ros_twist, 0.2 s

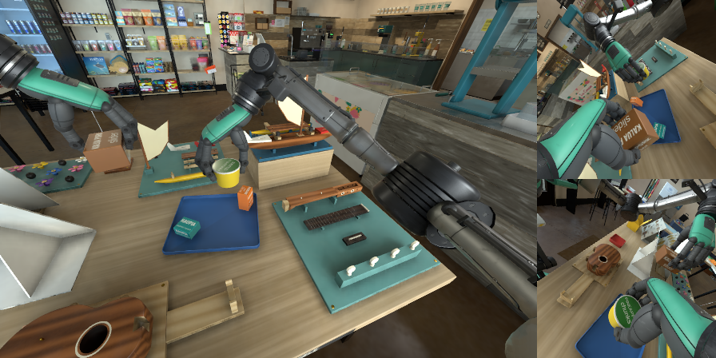R 514 25 275, -8 -3 -100, -23 97 -1, 47, tips 14 16 124, 21 77 125, 4 77 126, -12 70 122, -27 72 109. L 536 249 338, 9 3 -100, -34 94 0, 53, tips 15 -13 124, 21 -81 125, 5 -81 125, -12 -80 122, -27 -79 109. Base. Camera 149 -14 525, 79 -11 -60, -13 -99 2

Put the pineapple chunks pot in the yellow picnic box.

right_twist: {linear: {x: 0.000, y: 0.000, z: 0.000}, angular: {x: 0.00, y: 0.00, z: 0.00}}
right_gripper: {position: 0.032}
right_thumb: {thumb_x: 0.000, thumb_y: 0.000, thumb_z: 0.000}
right_index: {index_x: 0.000, index_y: 0.000, index_z: 0.000}
right_middle: {middle_x: 0.000, middle_y: 0.000, middle_z: 0.000}
right_ring: {ring_x: 0.000, ring_y: 0.000, ring_z: 0.000}
right_little: {little_x: 0.000, little_y: 0.000, little_z: 0.000}
left_twist: {linear: {x: 0.000, y: 0.000, z: 0.000}, angular: {x: 0.00, y: 0.00, z: 0.00}}
left_gripper: {position: 0.038}
left_thumb: {thumb_x: 0.000, thumb_y: 0.000, thumb_z: 0.000}
left_index: {index_x: 0.000, index_y: 0.000, index_z: 0.000}
left_middle: {middle_x: 0.000, middle_y: 0.000, middle_z: 0.000}
left_ring: {ring_x: 0.000, ring_y: 0.000, ring_z: 0.000}
left_little: {little_x: 0.000, little_y: 0.000, little_z: 0.000}
cmd_vel: {linear: {x: -0.013, y: 0.035}, angular: {z: 0.01}}
